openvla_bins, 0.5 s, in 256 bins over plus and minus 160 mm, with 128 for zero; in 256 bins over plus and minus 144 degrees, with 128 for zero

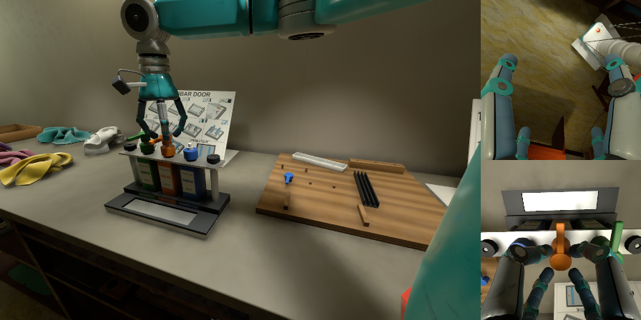R -175 -63 442, 0 92 39, -40 -36 84, 33, tips 0 -23 123, 22 0 123, 0 23 122, -22 0 123. L -403 -53 -151, 0 92 39, 70 -28 66, 126, tips 0 73 123, 73 0 123, 0 -73 123, -73 0 123. Base. Head -46 23. Camera 1110, 0 -92 -39

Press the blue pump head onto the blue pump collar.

128 117 124 128 128 128 79 128 128 128 128 128 128 128 126 128 128 128 128 128 128 128 128 128 128 255 128 128 128 128 128 128 128 128 128 128 128 128 128 128 128 128 128
